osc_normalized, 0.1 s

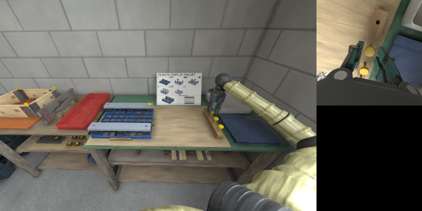R 487 -740 120, 0 0 -100, -54 -84 0, 40. Base. Head -31 35. Camera 126 -66 628, 70 -42 -57, -52 -86 -1

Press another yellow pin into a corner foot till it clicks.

[0.002, 0.001, -0.002, 0.000, 0.000, 0.000, 0.29, 0.000, 0.000, 0.000, 0.000, 0.000]
